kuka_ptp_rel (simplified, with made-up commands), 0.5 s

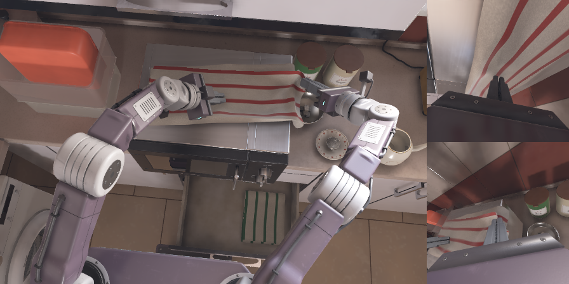R joints 33 71 44 65 63 103, 674 -325 1216, 64 55 -55, 39 -84 -39, 2. L joints -19 48 80 50 26 83, 602 -80 1211, 39 -49 -78, 91 34 25, 4. Torso joints 914. Camera 158 -109 2122, 32 4 -95, 10 -99 0

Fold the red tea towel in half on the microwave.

R: PTP_REL {A1 -0.02, A2 0.14, A3 -0.27, A4 -0.06, A5 0.05, A6 0.15}
R: GRIP(0.0)
L: PTP_REL {A1 -0.02, A2 0.58, A3 -0.10, A4 0.74, A5 -0.31, A6 -0.80}
L: GRIP(6.8)
